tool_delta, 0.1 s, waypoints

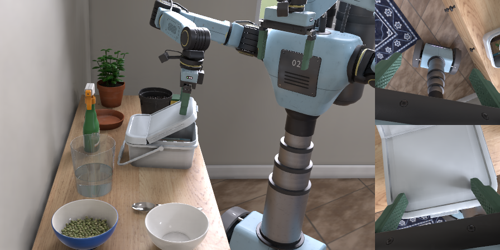R 17 487 1246, -11 99 1, -1 -1 100, 102. L 254 272 1040, 0 100 0, -78 0 62, 110. Camera 678, 3 41 91, 100 -6 0

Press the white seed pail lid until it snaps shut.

R477501551501487500500 L500501500
